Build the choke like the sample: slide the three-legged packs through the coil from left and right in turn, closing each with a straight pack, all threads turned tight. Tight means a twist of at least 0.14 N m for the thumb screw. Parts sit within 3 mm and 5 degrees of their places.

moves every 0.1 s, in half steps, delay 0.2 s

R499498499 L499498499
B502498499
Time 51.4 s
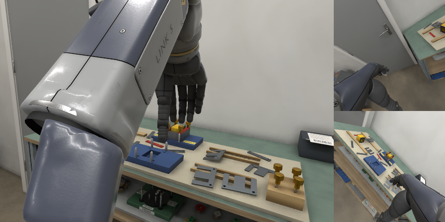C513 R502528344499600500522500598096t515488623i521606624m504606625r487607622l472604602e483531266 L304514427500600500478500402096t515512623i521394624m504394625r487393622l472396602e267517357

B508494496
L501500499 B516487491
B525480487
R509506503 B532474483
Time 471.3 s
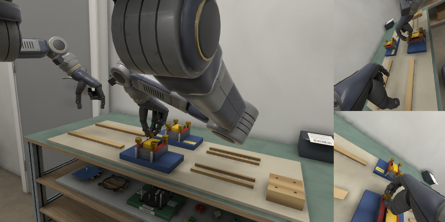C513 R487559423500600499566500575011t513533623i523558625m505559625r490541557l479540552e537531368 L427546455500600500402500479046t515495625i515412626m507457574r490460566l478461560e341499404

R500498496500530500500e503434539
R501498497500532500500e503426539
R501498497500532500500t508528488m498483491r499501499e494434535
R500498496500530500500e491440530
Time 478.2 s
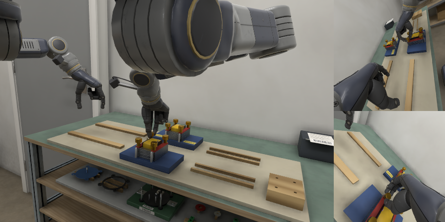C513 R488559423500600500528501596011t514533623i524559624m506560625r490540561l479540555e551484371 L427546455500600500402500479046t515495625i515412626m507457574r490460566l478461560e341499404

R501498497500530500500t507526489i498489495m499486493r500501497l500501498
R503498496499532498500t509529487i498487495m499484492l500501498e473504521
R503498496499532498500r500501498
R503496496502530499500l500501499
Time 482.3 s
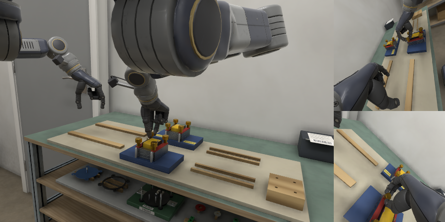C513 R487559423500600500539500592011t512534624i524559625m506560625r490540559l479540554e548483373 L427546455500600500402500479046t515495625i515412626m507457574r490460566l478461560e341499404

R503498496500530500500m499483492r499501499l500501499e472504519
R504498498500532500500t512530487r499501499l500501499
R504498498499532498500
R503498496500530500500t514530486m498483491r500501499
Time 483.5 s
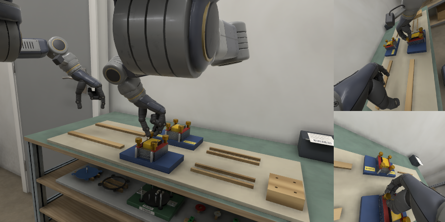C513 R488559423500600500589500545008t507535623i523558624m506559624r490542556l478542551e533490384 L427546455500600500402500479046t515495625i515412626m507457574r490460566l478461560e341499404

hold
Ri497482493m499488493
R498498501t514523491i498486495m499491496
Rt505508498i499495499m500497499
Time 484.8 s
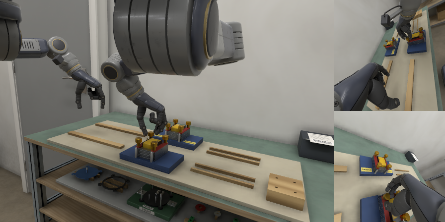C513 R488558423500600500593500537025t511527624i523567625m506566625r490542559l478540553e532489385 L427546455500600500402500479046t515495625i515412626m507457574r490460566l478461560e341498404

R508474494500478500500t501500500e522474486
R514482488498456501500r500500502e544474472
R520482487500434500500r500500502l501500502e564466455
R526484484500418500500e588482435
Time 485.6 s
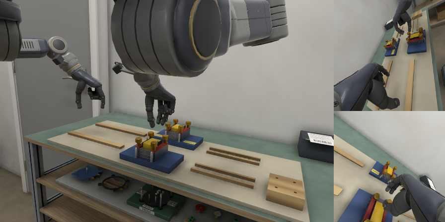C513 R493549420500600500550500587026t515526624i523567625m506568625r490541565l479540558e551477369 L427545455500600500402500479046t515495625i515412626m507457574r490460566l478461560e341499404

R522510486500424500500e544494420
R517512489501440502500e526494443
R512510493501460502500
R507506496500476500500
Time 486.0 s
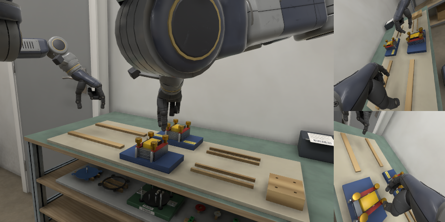C513 R498551417501600500487500599026t515526624i523567625m506568625r490540566l478539559e564475349 L427546455500600500402500479046t515495625i515412626m507457574r490460566l478461560e341499404

R503502496500490500500
R501500497
hold
hold
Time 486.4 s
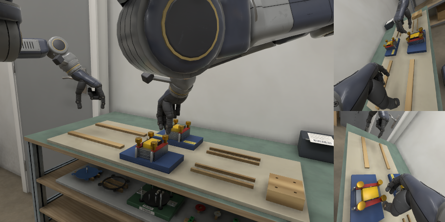C513 R500552416500600500467500594026t515526624i523567625m506568625r490540566l478539559e566474345 L427546455500600500402500479046t515495625i515412626m507457574r490460566l478461560e341499404

R501512497t501502500i500499500m500499500
R501524497t501507499i500497499m500497499r500500498l501501498
R499528498t500502500i500499500m500499500r500499500l501500500
R499526498t500506499i500496499m500497499r500500499l500500499
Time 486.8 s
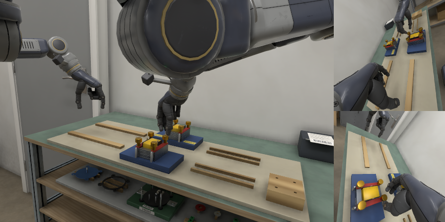C513 R500554416500600500467500594024t515527624i523566625m506567625r490540566l478539559e567475345 L427546455500600500402500479046t515495625i515412626m507457574r490460566l478461560e341499404

R501516497500498500500t499500500i500501500m500499500r500500501l500500501
Rt501509498i500496499m500495499r500501499l500500499
Rt502518494i499492498m500492497r500500497l500500498
R499500498500502500500t503528488i498486496m499487495l501500497
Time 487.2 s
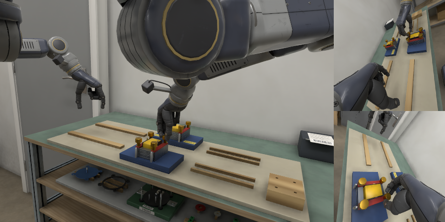C513 R500559416500600500466500594018t515531624i523564625m506564624r490540565l479539559e567480346 L427546455500600500402500479046t515495625i515412626m507457574r490460566l478461560e341499404

R500498500t503528488i498488496m499488495r500500497
Rt503528488i498487496m499488495r500500497l501501498
R500498500500502500500t503529487i498487495m500487494l500501498
R500498500500504500500r500500497l500500498
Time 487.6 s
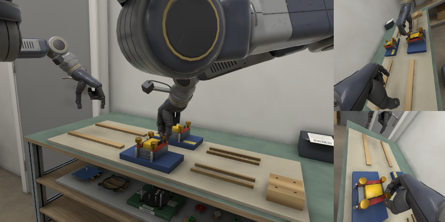C513 R500559416500600500467500594011t515535623i523561624m505561624r490540562l479539556e567480346 L427546455500600500402500479046t515495625i515412626m507457574r490460566l478461560e341499404

R500498500500514500500l500500498
R500498500500526500500e498512510
R500498500502530499500r499501498l500501498
R500498500502530499500
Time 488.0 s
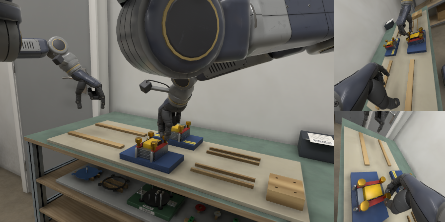C513 R500559416500600499474501597011t515534623i523560624m506561624r491540558l479540553e567481346 L427546455500600500402500479046t515495625i515412626m507457574r490460566l478461560e341499404

R500498500500532500500
R503498501500532500500t506529487r500501499l500501499
R503498501502532499500e492510523
R503498501502532499500
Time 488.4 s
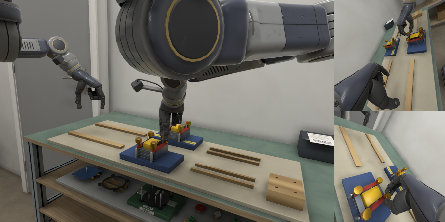C513 R500559416500600500498500600011t513535623i523560624m506561624r490541557l478541552e566485349 L427546455500600500402500479046t515495625i515412626m507457574r490460566l478461560e341499404

R503498501500532500500r500502499
R503498501500532500500
R503498501500530500500e483506527
R503498501500530500500
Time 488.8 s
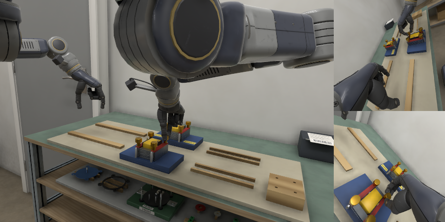C513 R500559416500600500521500598011t513534623i523560624m506561624r490543556l478542551e564488355 L427546455500600500402500479046t515495625i515412626m507457574r490460566l478461560e341499404

R504498500499532498500
R504498498499532498500t508529487
R504498498500532500500
R504498498500532500500e479504529
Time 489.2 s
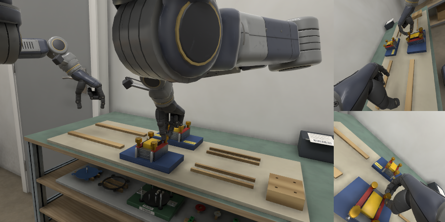C513 R500559416500600500543500590011t512534623i523559624m506561624r490543556l478542551e560490361 L427545455500600500402500479046t515495625i515412626m507457574r490460566l478461560e341499404

R504498498500532500500
R504498498501530497500t509529487i498489496
R504498498501520497500
R504498498500508500500
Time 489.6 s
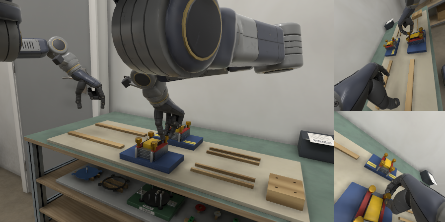C513 R500559416500600500563500578011t512535623i523559624m506562624r490543556l478542551e555492367 L427546455500600500402500479046t515495625i515412626m507457574r490460566l478461560e341499404

Rt510530486m499486493
hold
Rt508523491i499491497m499489495
Rt503508498i500497499m500496499
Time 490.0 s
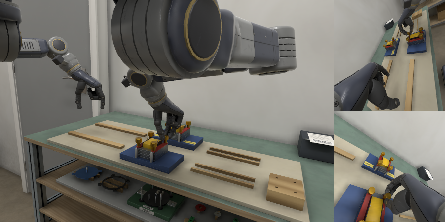C513 R500559416500600500567500574011t513535623i523559624m506562624r490543556l478542551e553493368 L427546455500600500402500479046t515495625i515412626m507457574r490460566l478461560e341499404

R504498498500500500500t500499500i500501500m500501500
Rt500498500i499502500m500502500
R504498498500494500500t500498500i499504500m500504500
R503500496500460500500t500499500
R501500497500424500500i500501500m500501500e549472438
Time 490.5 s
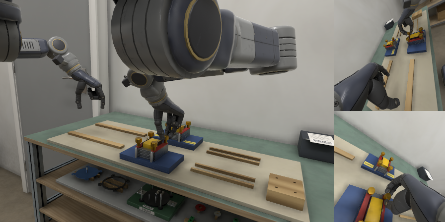C513 R500559416500600500567500574015t512532624i523561624m506563624r490543556l478542551e554493368 L427546455500600500402500479046t515495625i515412626m507457574r490460566l478461560e341499404

R502500495500410500500t500500499m500499500
R500498496500406500500t503499501i501499501m500497501r500497511l501497509e547466421
R498498496500408500500t503505499i500501500m500499500r500497510
R498500496500414500500t503513497i500497499m500496498r500499505l500499504e516440453
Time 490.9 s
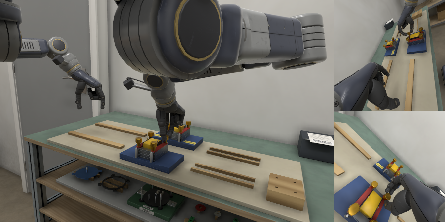C513 R500559416500600499526500597019t512530624i523563624m506565624r490543556l478542551e562489357 L427546455500600500402500479046t515495625i515412626m507457574r490460566l478461560e341499404

R500498500501444502500t501504500i500497500m500495500r500500502l500500502e500442479
Rt500497501i500503501m500501501
R500496500t500509497i499498499m500497499r500500501l501500500
R501498497501500502500t501524491i499492497m499492496r500500497l501501498
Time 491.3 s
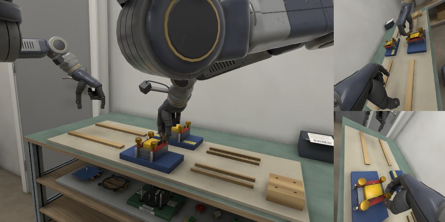C513 R500559416501600499468501595014t516533624i524562625m506562625r490541564l478539558e566478347 L427546455500600500402500479046t515495625i515412626m507457574r490460566l478461560e341499404

Rt503531486i498486495m499487493
R499498498500502500500r500500497l501500497
R498498501500512500500t503529487i498486496m499486494r500500497l500500498
R498498501500524500500i498486495l500500498
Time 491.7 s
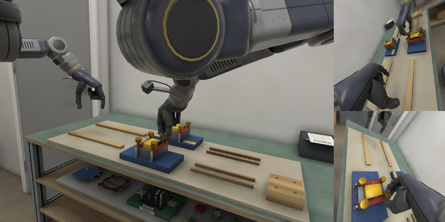C513 R500559416500600500467500594012t516535623i523561624m506561624r490541563l479539557e566477346 L427546455500600500402500479046t515495625i515412626m507457574r490460566l478461560e341499404

R500498500500530500500i498487495r500500497l500500498
R500498500502530499500t504530486l500501498
R500498500502532499500m501488494r500501497l500501498e496514518
R503498501502532499500
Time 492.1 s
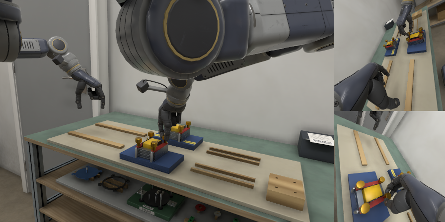C513 R500559416500600499482501598010t515535623i523560624m505560624r490540560l479539555e566481348 L427546455500600500402500479046t515495625i515412626m507457574r490460566l478461560e341499404

R503498501500532500500l500501498
R503498501500532500500t508530486r499501499
R503498501502532499500
R503498501502532499500e484506529
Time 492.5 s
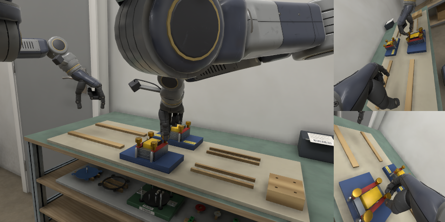C513 R500559416500600500505500600011t512535623i523559624m506561624r490541557l478541552e565484352 L427546455500600500402500479046t515495625i515412626m507457574r490460566l478461560e341499404

R504496500500532500500t511530486i498490496m499485493r500501499l500501499
R504496500500532500500
R504498500500534500500
R504498500499534498500
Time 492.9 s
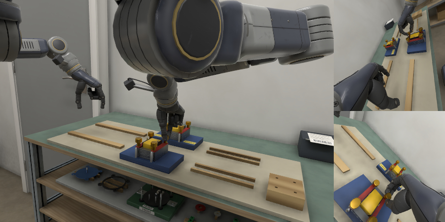C513 R500559416500600500528500596010t511535623i523559624m506561624r490542556l478542551e562487358 L427546455500600500402500479046t515495625i515412626m507457574r490460566l478461560e341499404

R504496500501532497500t513530486e479506529
R504496498502532499500
R504498500500534500500
R504498500500532500500e479504525
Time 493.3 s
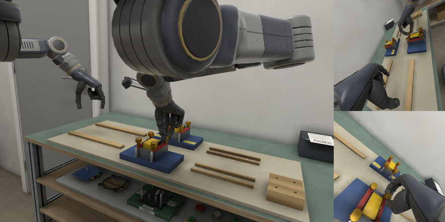C513 R500559416500600500549500587010t511535623i523559624m506561624r490543556l478542551e557489364 L427546455500600500402500479046t515495625i515412626m507457574r490460566l478461560e341499404

R504496498500522500500t515531486i498490496
hold
hold
Rt516530485i497489495
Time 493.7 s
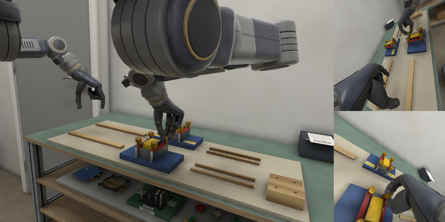C513 R499559416500600500566501575010t510535623i524558624m506561624r490543556l478542551e553491368 L427546455500600500402500479046t515495625i515412626m507457574r490460566l478461560e341499404

Rt514526488i497490496m499487494
Rt506511497i499496499m500494498
Rt500499500i500501500m500501500
Rt500498500i500502500m501502500
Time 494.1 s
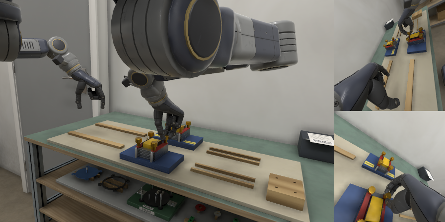C513 R499559416499600499566501575010t511535623i524559624m506561624r490543556l478542551e553491369 L427546455500600500402500479046t515495625i515412626m507457574r490460566l478461560e341499404

R504498498500500500500t500498500i500503500m500503500
R501500497500470500500t501498500i500504500m500504500
R501500497500430500500i500503500m500502500e544476445
R503498496500410500500t501499499i500499500
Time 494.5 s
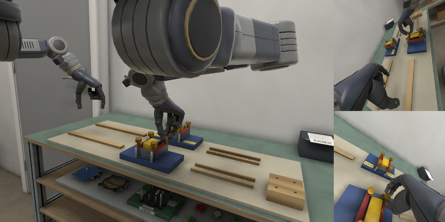C513 R500559416500600500567501575016t510531624i524561624m506563625r490543556l478542551e554491368 L427546455500600500402500479046t515495625i515412626m507457574r490460566l478461560e341499404

R502500495500406500500t504499500i499501501m500499500r500498507l501497506
R500500496500410500500t504502500i499503501m501500500r500498510l501497509e537466429
R498500496501416502500t504510499i499500500m500497499r500499507l501498506e519450447
R499498498501436502500t501500501i500499501m500499501r500500504l500500504
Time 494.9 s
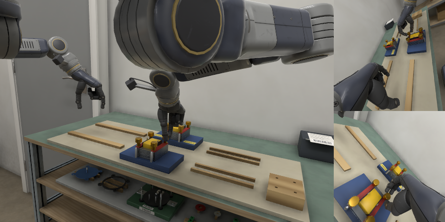C513 R500559416501600499511501599019t512530623i524563624m506565625r490542557l478541552e564485354 L427546455500600500402500479046t515495625i515412626m507457574r490460566l478461560e341498404

R500496500503470501500t500497501i500497501m500497501
Ri500496501m500497501
Ri500494500m500495500
Ri500493499m500495500
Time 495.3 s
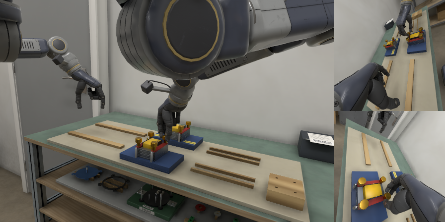C513 R500559416501600500467500594018t515531624i524564626m506563625r490541566l478539560e566477347 L427545455500600500402500479046t515495625i515412626m507457574r490460566l478461560e341499404

R500498496498502501500t500502500i500497499m500499500
R500498496498508501500t501515496i498492497m500494497r500500498l501500498
R500500496500520500500t503527490i497486494m499488493r500500497
R500500496500528500500t504532485i497482492m499484491r500500497l501500497
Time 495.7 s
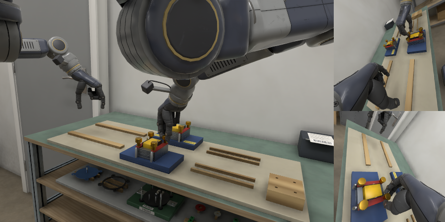C513 R500559417500600500467500594015t515530624i524559626m506560626r490541566l478539560e566477347 L427546455500600500402500479046t515495625i515412626m507457574r490460566l478461560e341499404

R501498497500530500500t505531486m499485492r500500497
R501498497502530499500i496482493m499484492r500500497l500500497e495514516
R499496498502532499500i495484493r500500497
R501496497500532500500r500500497l500500498
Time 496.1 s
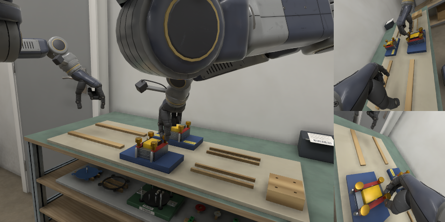C513 R500559416500600499485501599010t513534623i525557625m507560625r490540563l479539557e566482348 L427546455500600500402500479046t515495625i515412626m507457574r490460566l478461560e341499404

R502498499500530500500t509530486i496484493r500501497l500501498
R504498498500530500500
R504496498500532500500t512531486m499482491r500501498l500501498e486508525
R503498496500532500500
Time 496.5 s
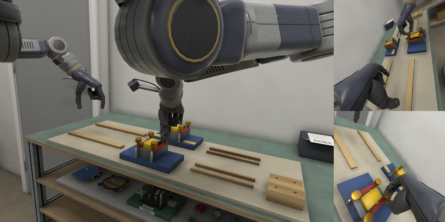C513 R500559416500600500509500600010t510534623i524556625m507560625r490541559l479540554e564485353 L427546455500600500402500479046t515495625i515412626m507457574r490460566l478461560e341499404

R503498496499530498500
R500498496499530498500t514531486m494481490r499501499l500501499
R500498496500532500500t516531486e480504531
R503498496500532500500
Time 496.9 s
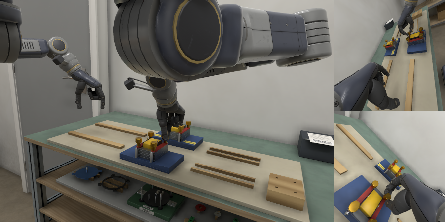C513 R500559417500600500532500595010t508534623i524556625m511560625r490541557l478541552e561488359 L427546455500600500402500479046t515495625i515412626m507457574r490460566l478461560e341499404

R504498498500532500500t517530486i496484493m503486493r500501499
R504496498500532500500t518530486m504489495
R502496499500532500500e480508526
R499498498500524500500t518530486i494482492m500486493
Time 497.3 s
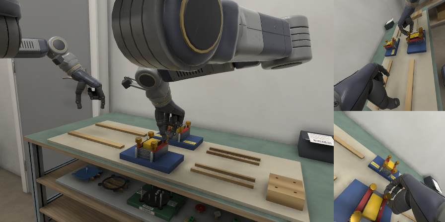C513 R500559416500600500553500585006t508536623i525556625m503556624r490542556l478542551e557490365 L427546455500600500402500479046t515495625i515412626m507457574r490460566l478461560e341498404

R499498498499512498500
hold
Rt519530485i491482491m498485492
hold
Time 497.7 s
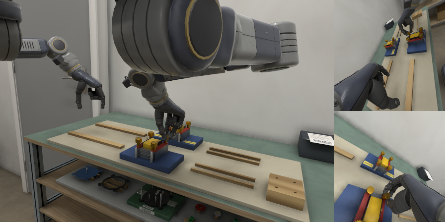C513 R501559416501600500567500574006t509535623i529555625m508557624r490543556l478542551e553491368 L427546455500600500402500479046t515495625i515412626m507457574r490460566l478461560e341499404

Rt512518494i496487495m498492496
Rt500503499i509494498m500501500
Rt498500500i510497499m501505502
R490498503t498499499i503499499m501508502
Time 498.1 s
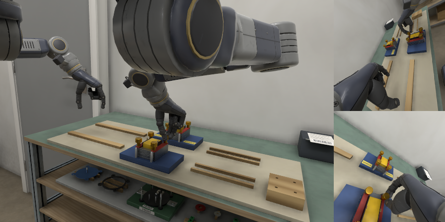C513 R501559416501600499568500574008t512534623i520559626m507554623r490543556l478542551e553491368 L428546455500600500402500479046t515495625i515412626m507457574r490460566l478461560e341499404

R492498502499480503500t500497499i501501499m501507501
R496500500499442503500t502494500i500508499m500508500r500499502l500499501e536478456
R498500496501416502500t505494501i498508500m499507500r500498504l501498503
R501498493500408500500t506495502i496506501m498505501r500499503l501497504e553470420
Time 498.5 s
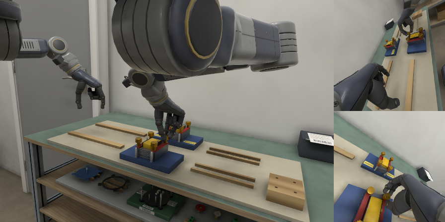C513 R500559417500600499563500577013t509531623i529558625m508561625r490543556l478542551e554491368 L427546455500600500402500479046t515495625i515412626m507457574r490460566l478461560e341499404

R502498495500408500500t504502501i494499501m498500501r500499508l501498507e543464423
R500500496500414500500t503513498i496493499m499494499r500499505l500500504
R499500498501424502500t500507500i498495500m500495500r500499505l500500504e513452459
R502498499501454502500t500503500i500496500m500495500r500500502
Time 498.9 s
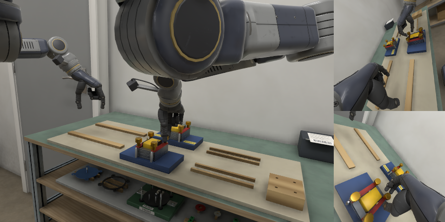C513 R500559416501600499502501600026t515526624i526565625m507567625r490541561l479539556e565484352 L427546455500600500402500479046t515495625i515412626m507457574r490460566l478461560e341499404

R502496499i499500500m500499500
Rt501515495i499494498m499495497r500501498l501501498
R501500497501502502500t503526489i498489495m499490494r500500497
Rt503531486i498486494m499487494r500500497l501500497
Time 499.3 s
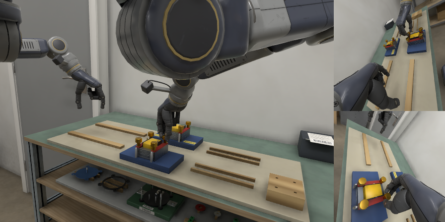C513 R500559416501600500466501594015t515531624i524561625m506562625r490540566l478539560e566477347 L427546455500600500402500479046t515495625i515412626m507457574r490460566l478461560e341499404

R499498498500504500500m500488495r500500497l501500497
R500498500500514500500i497485495m500487495r500500497
R500498500500524500500r500500497l500500498
R500498500500530500500r500500497l500500498
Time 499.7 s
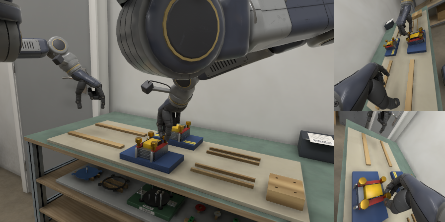C513 R500559416500600500468500595011t516535623i524560624m505561624r490540562l479539556e566478347 L427546455500600500402500479046t515495625i515412626m507457574r490460566l478461560e341499404

R500498500502532499500
R502498499502532499500t506530486i498486494r500501497l500501498e492514520
R503498501500532500500
R503498501500532500500
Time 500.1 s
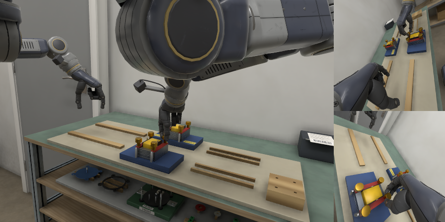C513 R500559416500600500488500599011t513534623i523559625m506561625r490540559l479539554e566483349 L427546455500600500402500479046t515495625i515412626m507457574r490460566l478461560e341499404

R503498501500532500500t509530486i497488495m499486493r500501499l500501499
R504498500500532500500
R504496500499532498500e482504530
R504496500501532497500t512530486r499501499l500501499
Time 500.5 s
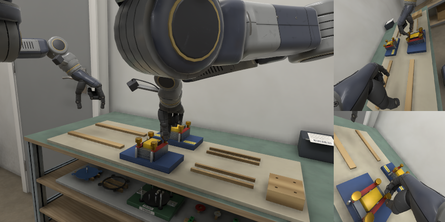C513 R500559416500600500512500599010t510535623i524557624m506561625r490541557l478541552e564486354 L427546455500600500402500479046t515495625i515412626m507457574r490460566l478461560e341499404

R504498500502532499500
R506496499500532500500t514530486m500485493
R506496499499534498500e477506530
R506496499499534498500t517530486r500501500
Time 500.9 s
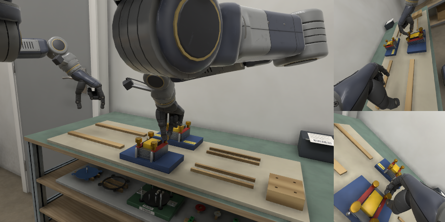C513 R499559416500600500534500594009t508535623i524556624m505562625r490542556l478542551e560488360 L427546455500600500402500479046t515495625i515412626m507457574r490460566l478461560e341499404

R505496497499534498500
R505496497500534500500
R505496497500530500500t519530485m499484492
R505496497499520498500e486498516
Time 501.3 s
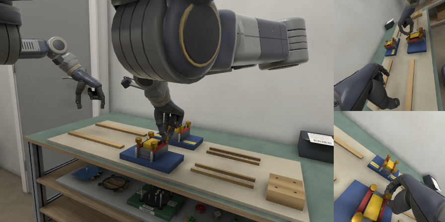C513 R499559416500600500556500583009t507536623i524556624m507562625r490543556l478542551e556490366 L427546455500600500402500479046t515495625i515412626m507457574r490460566l478461560e341500404

Rt520530485i497489495m498483492
hold
Rt522530485
R501500497500500500500
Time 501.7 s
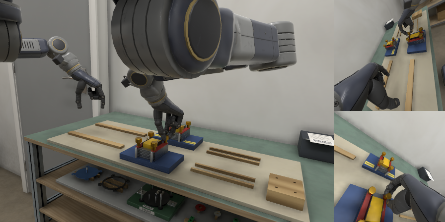C513 R499559416500600499566501575008t508536622i524556624m507562625r490543556l478542551e553491369 L427546455500600500402500479046t515495625i515412626m507457574r490460566l478461560e341499404

Ri496487494m501485493
Rt505525488i496485494m501481492
R498498492t491514494i497487495m501486494
Ri497486495
